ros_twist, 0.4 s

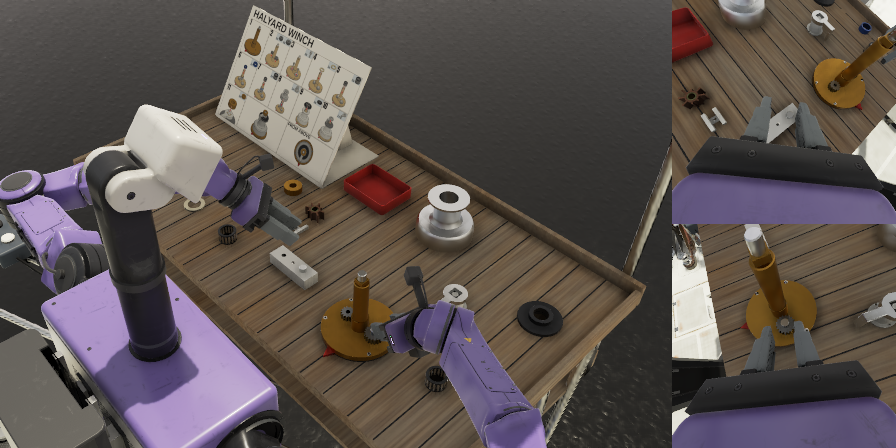R 447 -52 85, 14 71 -69, 98 -18 0, 30. L 456 230 114, 53 -54 -66, -70 -71 2, 36. Base. Camera -183 -618 1070, 50 56 -66, 75 -66 1

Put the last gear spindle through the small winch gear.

right_twist: {linear: {x: 0.000, y: 0.000, z: 0.000}, angular: {x: 0.00, y: 0.00, z: 0.00}}
right_gripper: {position: 0.030}
left_twist: {linear: {x: -0.010, y: -0.036, z: -0.066}, angular: {x: 0.00, y: -0.03, z: -0.28}}
left_gripper: {position: 0.036}
cmd_vel: {linear: {x: 0.000, y: 0.000}, angular: {z: 0.000}}
